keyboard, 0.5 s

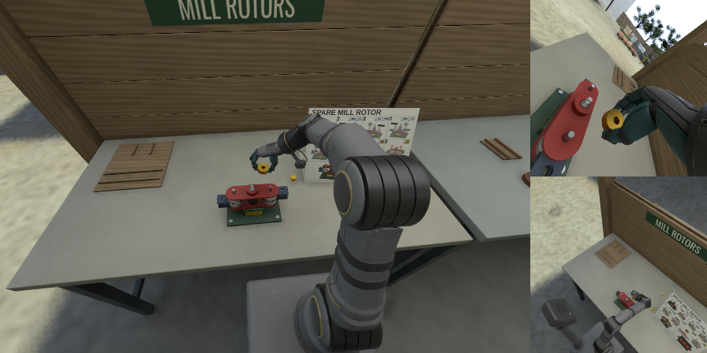R -8 485 463, -16 99 5, -97 -17 18, 33, tips 12 15 105, 18 60 105, 3 61 105. Base. Head -6 49. Camera 669, 0 75 66, 100 0 0

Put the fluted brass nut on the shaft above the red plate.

> a25 f8 s30 q11 l7 x15 thumb 1 0 0
